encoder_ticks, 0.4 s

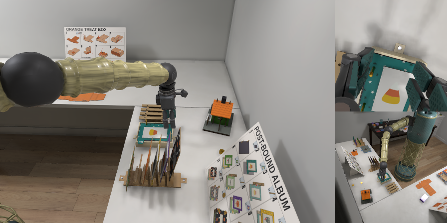R joints 93 24 52 49 113 65 62, 998 -319 950, 4 -6 -100, -67 -74 2, 63. Torso joints 814. Base. Camera 525 -903 1603, 48 61 -63, 78 -63 -1
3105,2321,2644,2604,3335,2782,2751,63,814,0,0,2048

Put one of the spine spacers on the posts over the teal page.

3180,2242,2519,2771,3131,2649,3077,21,814,0,0,2048
